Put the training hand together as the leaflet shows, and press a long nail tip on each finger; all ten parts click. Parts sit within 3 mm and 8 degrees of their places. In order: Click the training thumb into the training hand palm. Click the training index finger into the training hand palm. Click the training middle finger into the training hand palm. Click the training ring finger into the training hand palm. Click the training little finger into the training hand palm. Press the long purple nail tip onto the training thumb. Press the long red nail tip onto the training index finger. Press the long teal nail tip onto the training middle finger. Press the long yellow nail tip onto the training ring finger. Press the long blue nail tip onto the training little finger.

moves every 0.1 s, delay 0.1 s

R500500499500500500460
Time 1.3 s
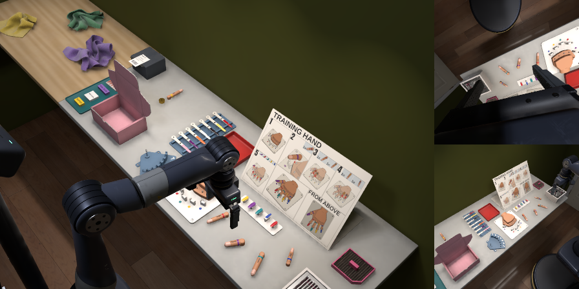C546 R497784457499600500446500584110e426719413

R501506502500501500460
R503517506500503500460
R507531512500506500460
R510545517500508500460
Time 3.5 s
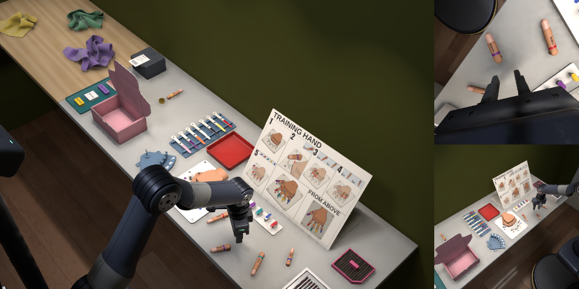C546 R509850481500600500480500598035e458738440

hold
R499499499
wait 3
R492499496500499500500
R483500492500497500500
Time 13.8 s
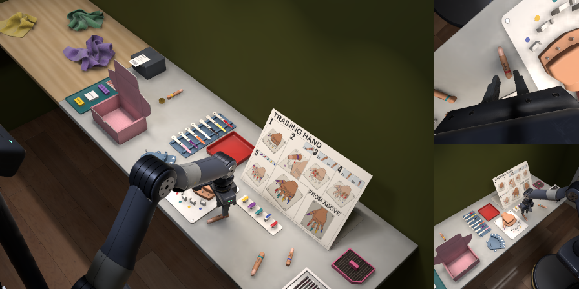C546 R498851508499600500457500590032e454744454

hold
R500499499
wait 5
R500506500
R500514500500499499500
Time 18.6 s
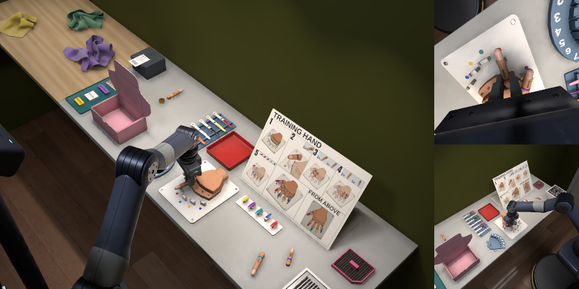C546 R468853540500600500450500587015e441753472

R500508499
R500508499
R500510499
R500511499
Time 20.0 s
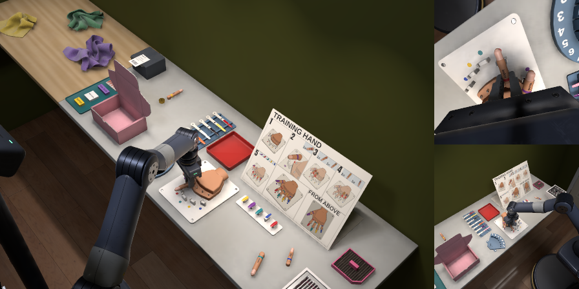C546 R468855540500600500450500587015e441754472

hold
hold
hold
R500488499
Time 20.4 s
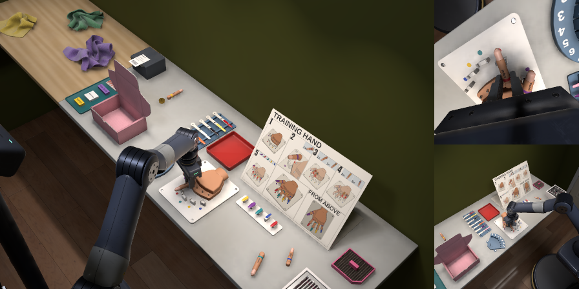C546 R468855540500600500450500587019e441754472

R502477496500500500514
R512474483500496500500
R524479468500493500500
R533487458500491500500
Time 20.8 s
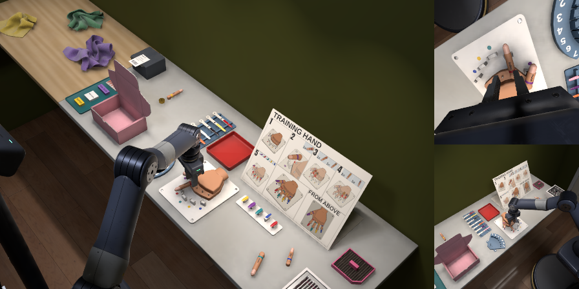C546 R472847535500600500447501585033e441750469

R536495454500489500500
R538499451500489500500
R538499450500489499500
R538499451499489499500
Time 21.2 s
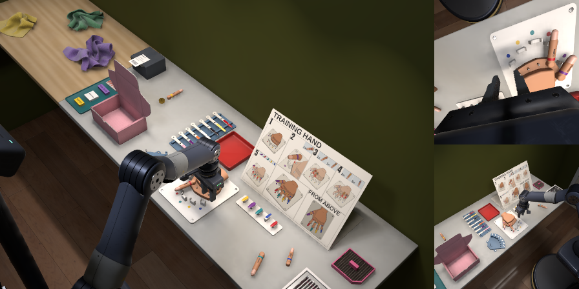C546 R488845515500600500434500575033e447742457

R537499452499489500500
R538500451500489500500
R538499451500489499500
R537499451499489499500
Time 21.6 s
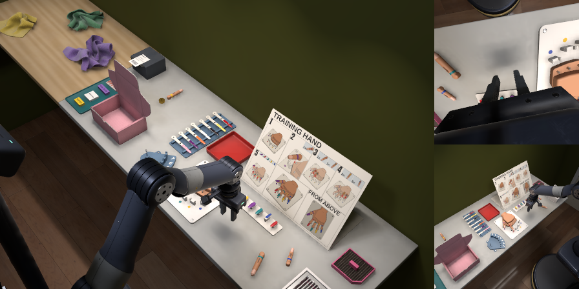C546 R504845495500600501422500563033e454739447

R538499451499489500500
R537500452499489500500
R534501455500490499500
R526509466500492499500
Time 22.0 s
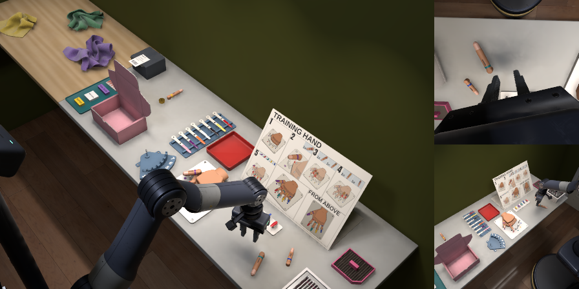C546 R521845474500600500413500549033e461739438

R517517477499495500500
R508516489499498500500
R502511496
hold
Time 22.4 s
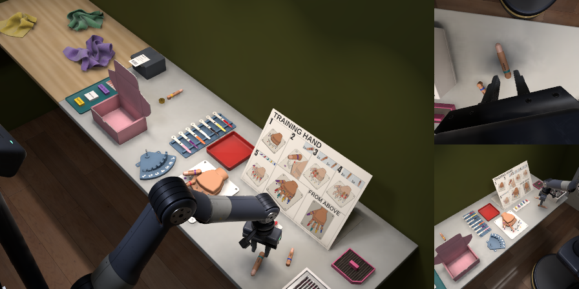C546 R527851466500600500410500544033e467742434

hold
hold
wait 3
R501512500500499500500
R501523500
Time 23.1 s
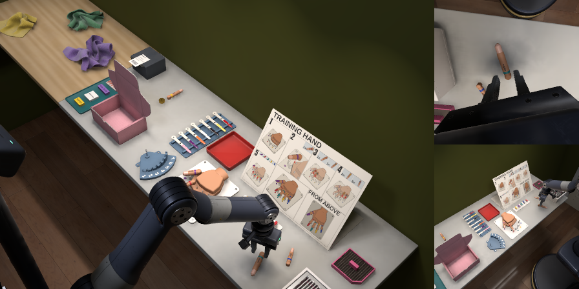C546 R527852466500600500410500544033e468742434

R501523499
R500515499
R499507499
hold
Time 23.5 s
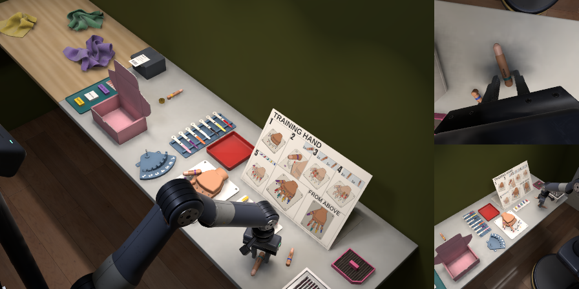C546 R528860466500600500410500543033e472746436

hold
R500499500500500500467
hold
R499500499
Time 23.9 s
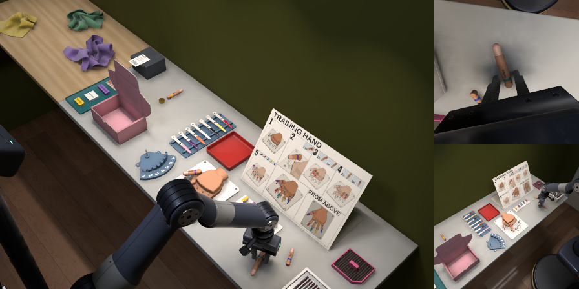C546 R528861466500600500410500543027e472746436

hold
hold
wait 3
R500487499
R498474501
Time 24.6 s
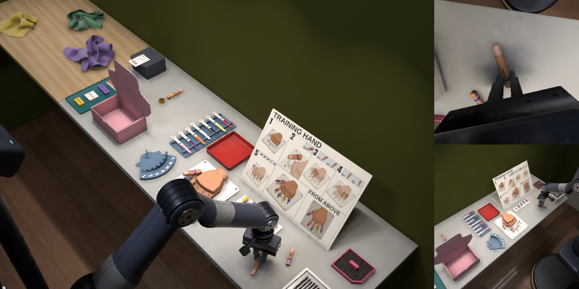C546 R528861466500600499410500543016e472746437

R490463512501502499500
R479461524500505500500
R468473537500507500500
R461490546500508500500
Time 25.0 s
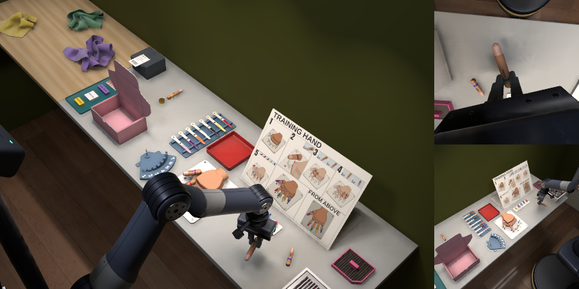C546 R522846473501600500412501547016e464740436

R457498551501509500500
R457500551501510501500
R458500549501510501500
R459500549501509500500
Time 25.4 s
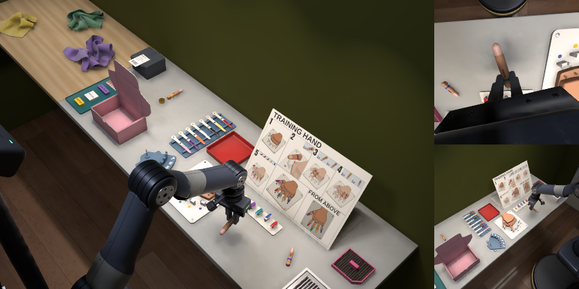C546 R504845495501600499420501559016e455738445

R457499550501509500500
R458499549500509501500
R459499549501509501500
R460501548501509500500
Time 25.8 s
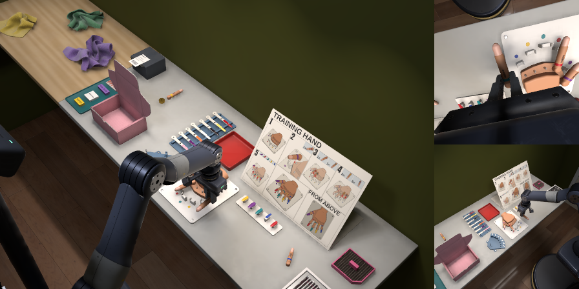C546 R488845514501600499427501569016e447741455

R467504539501508500500
R474508529500506501500
R486510515501503501500
R495510505501501500500
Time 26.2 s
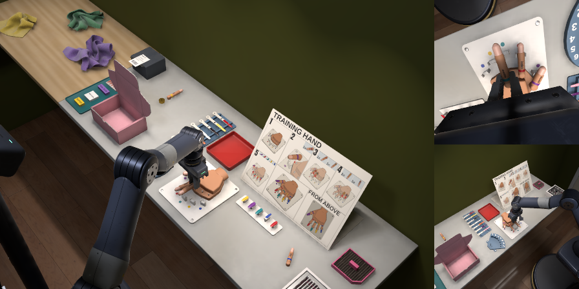C546 R472847533500600499436501577016e442747466

hold
hold
R501499498
hold
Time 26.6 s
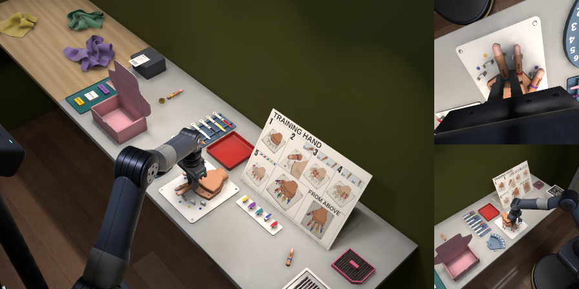C546 R472850533500600500437500577016e441748467

hold
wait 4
R499502499
R500506499
R500508499
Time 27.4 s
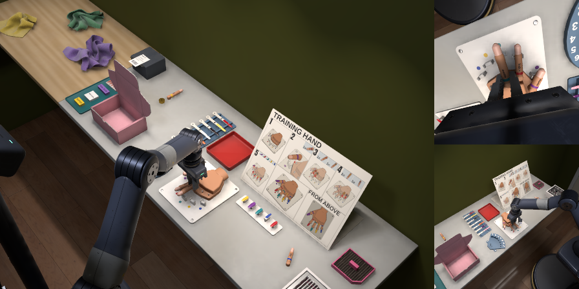C546 R472850533500600500437500577016e442748467

R500508499
R500507499
R500507499
R500508498
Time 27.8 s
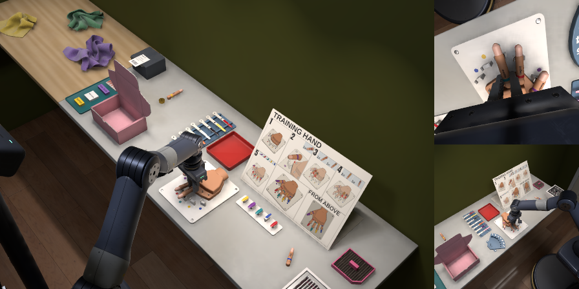C546 R472854533500600500437500577016e442750469

R499508499
R499510499
R499512499
R500512499
